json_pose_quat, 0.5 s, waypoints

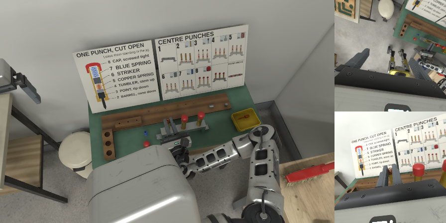R 487 -138 159, 100 -1 -3, -1 -100 0, 12. L 472 254 540, 0 0 -100, 0 -100 0, 110. Base. Camera 102 -10 1024, 44 -14 -89, -31 -95 0
{"right": {"position": [0.487, -0.138, 0.159], "rotation": [0.006, 0.718, -0.005, 0.696], "gripper": 0.012}, "left": {"position": [0.472, 0.254, 0.540], "rotation": [0.000, -1.000, 0.000, 0.000], "gripper": 0.110}, "base": [0.000, 0.000, 0.000]}

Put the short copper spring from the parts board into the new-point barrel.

{"right": {"position": [0.486, -0.138, 0.158], "gripper": 0.023}}
